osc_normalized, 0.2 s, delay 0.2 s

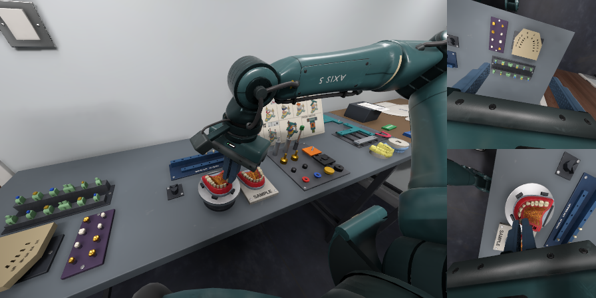R 335 -145 94, 13 8 -99, 85 51 15, 5. L 380 268 257, 0 0 -100, 0 100 0, 110. Base. Head -23 35. Camera 110 -34 346, 75 -32 -57, -39 -92 0

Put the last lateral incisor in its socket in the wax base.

[0.000, 0.000, -0.029, 0.000, 0.000, 0.000, 0.88, 0.000, 0.000, 0.000, 0.000, 0.000, 0.000, -1.00, 0.000, 0.000, 0.000, 0.000, 0.000]
